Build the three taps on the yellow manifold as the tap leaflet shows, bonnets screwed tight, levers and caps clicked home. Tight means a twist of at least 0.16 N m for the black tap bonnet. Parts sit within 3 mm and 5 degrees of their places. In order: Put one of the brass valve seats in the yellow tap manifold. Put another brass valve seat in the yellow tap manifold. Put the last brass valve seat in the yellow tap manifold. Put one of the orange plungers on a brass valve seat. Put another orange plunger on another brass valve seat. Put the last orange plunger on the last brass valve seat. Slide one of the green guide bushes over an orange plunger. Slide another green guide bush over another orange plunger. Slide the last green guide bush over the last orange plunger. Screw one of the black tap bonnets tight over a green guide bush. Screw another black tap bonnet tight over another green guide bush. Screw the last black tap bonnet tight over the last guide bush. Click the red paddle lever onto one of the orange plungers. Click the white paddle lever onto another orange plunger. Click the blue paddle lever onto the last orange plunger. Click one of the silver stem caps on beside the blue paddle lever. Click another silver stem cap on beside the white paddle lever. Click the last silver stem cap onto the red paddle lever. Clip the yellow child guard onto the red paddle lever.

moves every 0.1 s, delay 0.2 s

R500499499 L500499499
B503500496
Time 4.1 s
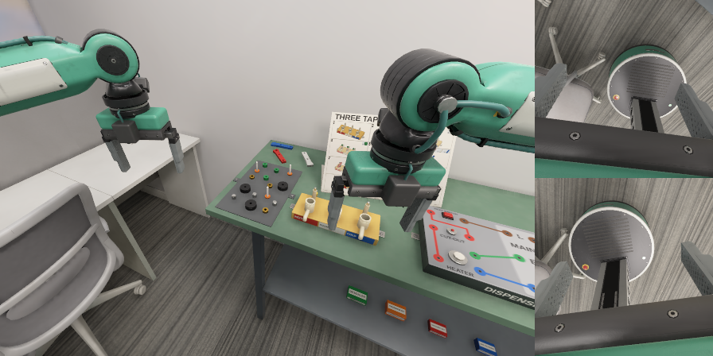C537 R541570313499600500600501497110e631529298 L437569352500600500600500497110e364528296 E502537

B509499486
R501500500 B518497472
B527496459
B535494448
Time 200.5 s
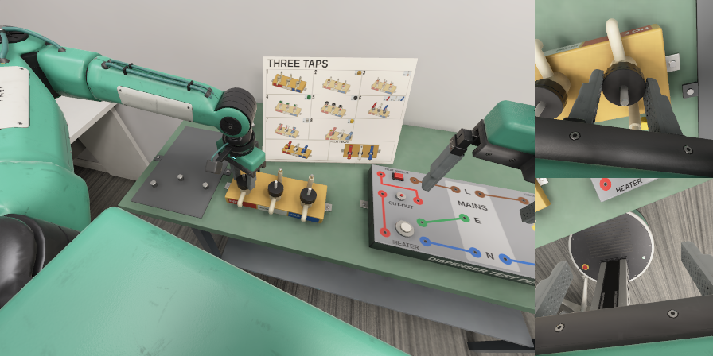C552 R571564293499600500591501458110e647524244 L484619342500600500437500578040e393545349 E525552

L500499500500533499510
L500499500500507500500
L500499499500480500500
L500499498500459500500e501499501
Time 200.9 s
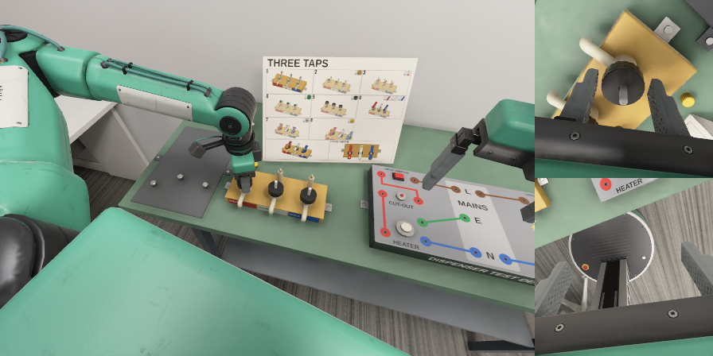C552 R571564293499600500591501458110e647524243 L484618342500600500478500598050e393545349 E525552

L500499498500447500500
L500500499501442500500
L499500499501441500500e502501500
L500499499500441500500
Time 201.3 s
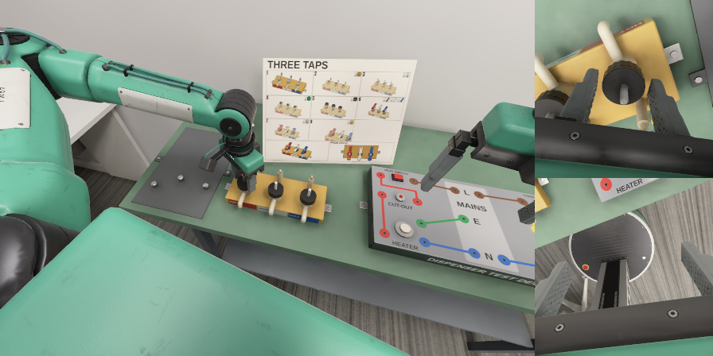C552 R571565293499600500591501458110e647524244 L484620342500600500420500559050e393546349 E525552

L500499499500441500500
L500499499500442501500e500500501
L500499499500442500500
L500499499500441500500
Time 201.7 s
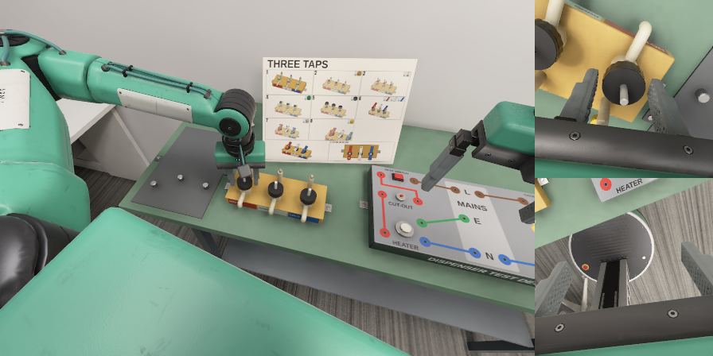C552 R571564293499600500591501458110e647524243 L484619342500600500403500477050e393545349 E525552

L500499499500442500500e501500501
L500499499500442501500
L500499499500442501500
L500500499500442500500e500501500
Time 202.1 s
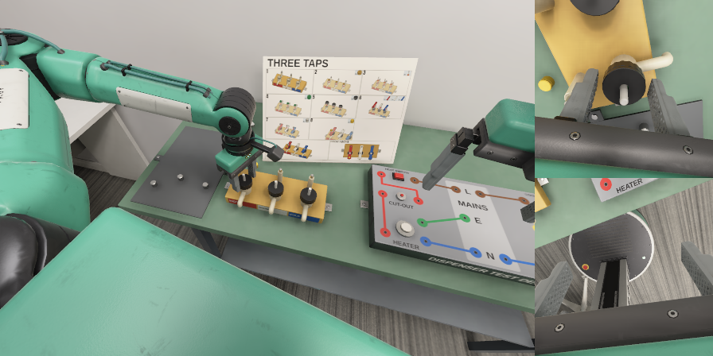C552 R571564293499600500591501458110e647524243 L484619342500600500455500411050e393546349 E525552

L499499499500441500500
L499499499500442500500
L500499499500441501500e503500502
L500499499500441501500
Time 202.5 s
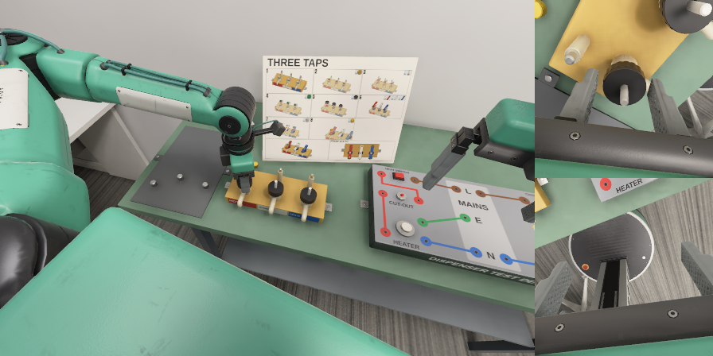C552 R571564293499600500591501458110e647523243 L484618342500600500539500408050e392546349 E525552

L500499499500442500500
L500500499501442500500e499502500
L500499499501442500500
L500499499500441500500
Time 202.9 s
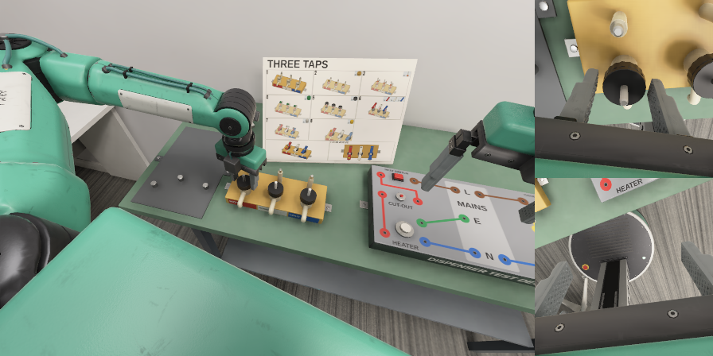C552 R571564293499600500591501458110e647524243 L484619342500600500595500470050e393547349 E525552

L500499499500441500500e501499501
L500500499500441500500
L500499499500444500500
L499499499500453500500
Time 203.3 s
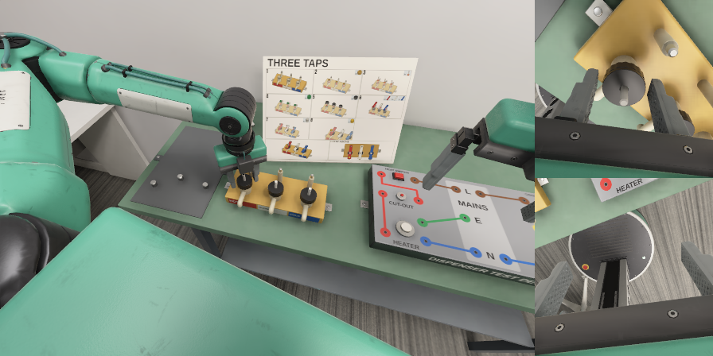C552 R571564293499600500591501458110e647524243 L484619342500600500584500554050e393548349 E525552

L500499499500465500500e502498501
L500499499500480500500
hold
hold
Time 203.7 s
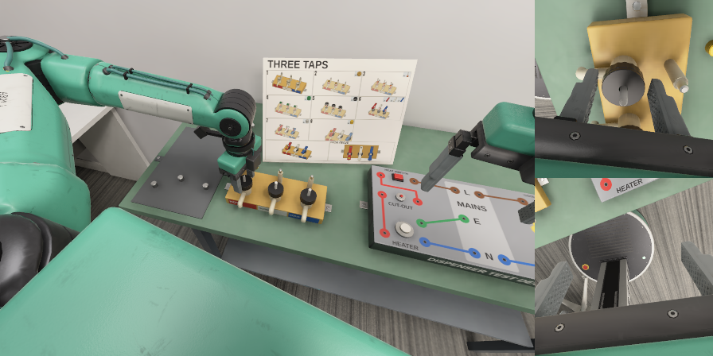C552 R571566293499600501591501458110e647524244 L484620342500600500545500589050e393549349 E525552

hold
L500499498500513500487
L500500498500528500500
L500500499500543500500
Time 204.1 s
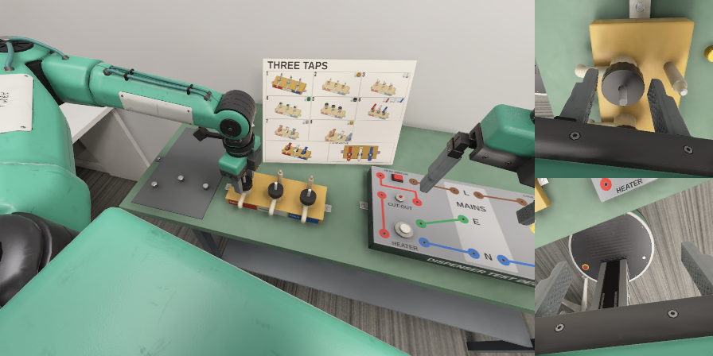C552 R571566293499600500591501458110e647524243 L484620342500600500550500587042e392549349 E525552

L500500499500553500500e501498501
L500500499500558500500
L500500499500559500495e500498501
L500500499500558499500
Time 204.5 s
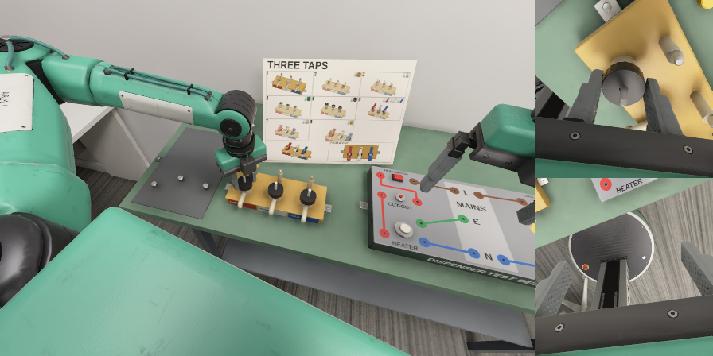C552 R571565293499600500591501458110e647524244 L484620342500600500595500531041e393548349 E525552

L500500499500559499500e500498500
L499500499500559500500
L499500499500558500500
L499500499499558500500e499498500
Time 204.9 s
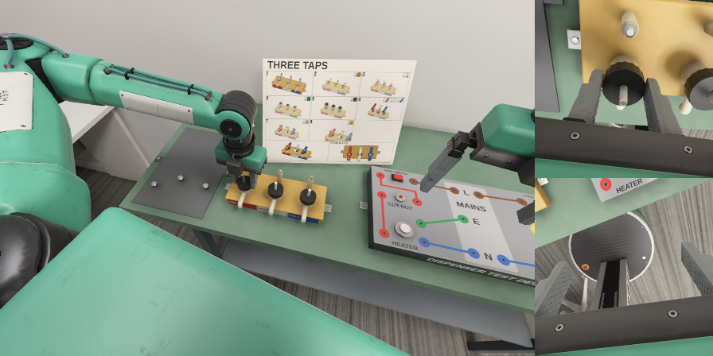C552 R571566293499600500591501458110e647524244 L484620342500600500585500447041e393548349 E525552

L499499499499559500500
L499499499500559500500
L499499499500559500500e501498501
L499499499500558500500
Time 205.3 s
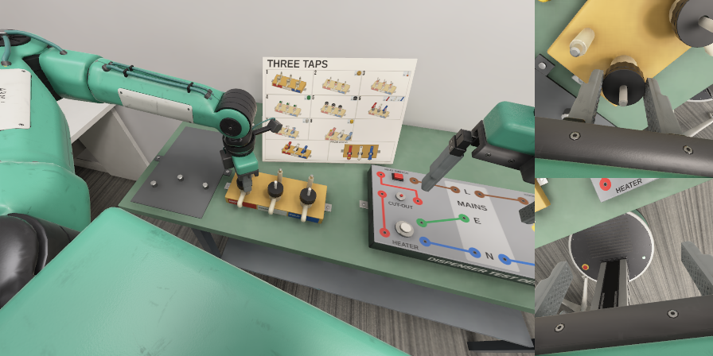C552 R571565293499600500591501458110e647524243 L484619342500600500515500401041e393547349 E525552

L499499499500558500500e502496501
L499499500499558500500
L499499500499559500500
L499499500500559500500e501499500
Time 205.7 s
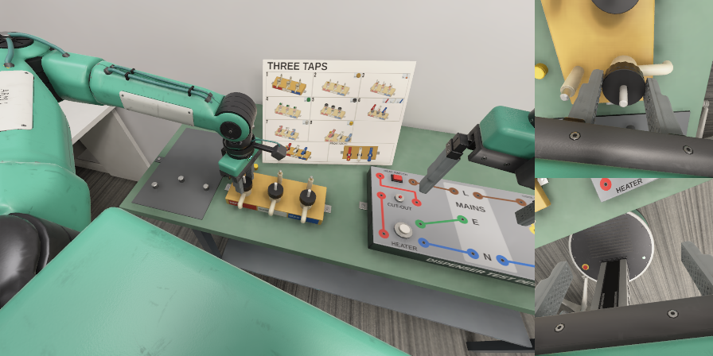C552 R571567293499600500591501458110e647525244 L484621342500600500434500425041e393547349 E525552

L499499500500558500500
L499499500501558500500
L499499500501558500500e503497501
L499499500500558500500
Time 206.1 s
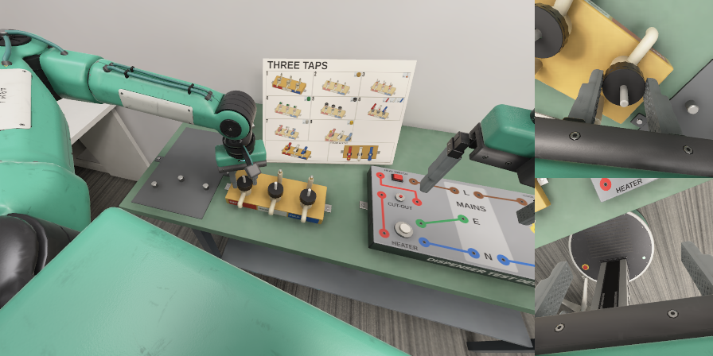C552 R571566293499600500591501458110e647524244 L484620342500600500400500502041e393546349 E525552

L500499500500558500500
L500499500500559499500e501498500
L500499500500557499500
L500499500500548499500
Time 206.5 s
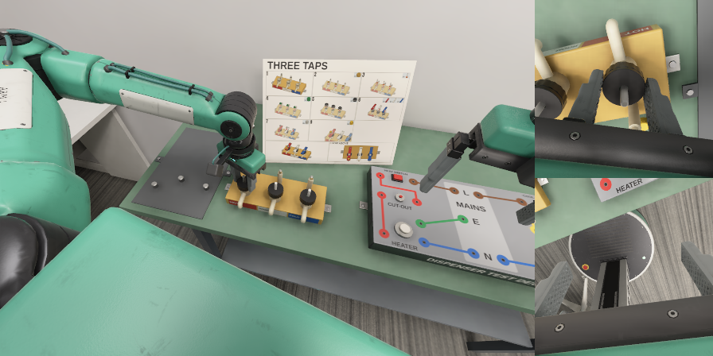C552 R571566293499600500591501458110e647524244 L484620342500600500437500577041e394546349 E525552

L500499500500534500510
L500499500500507500500
L500499499500480500500e502498501
L500499498500460500500
